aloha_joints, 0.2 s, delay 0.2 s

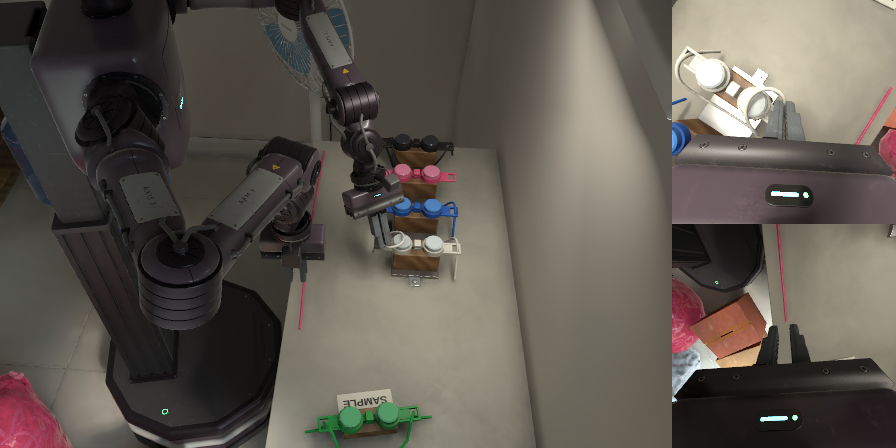R joints 108 73 -119 137 -78 -6 72, 313 -267 134, 0 0 -100, 99 -17 1, 14. L joints 86 3 -108 79 -41 -3 94, 494 -176 91, 16 -48 -86, -95 -31 0, 3. Torso joints 758. Base. Camera 304 -945 1057, 8 65 -76, 99 -13 -1
[1.500, 0.049, -1.891, 1.382, -0.711, -0.056, 1.641, 0.03, 1.879, 1.280, -2.080, 2.396, -1.362, -0.106, 1.256, 0.13, 0.758, 0.000, 0.000, 0.000]

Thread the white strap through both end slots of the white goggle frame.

[1.501, 0.049, -1.890, 1.381, -0.714, -0.054, 1.642, 0.15, 1.877, 1.278, -2.080, 2.395, -1.361, -0.108, 1.257, 0.13, 0.758, 0.000, 0.000, 0.000]
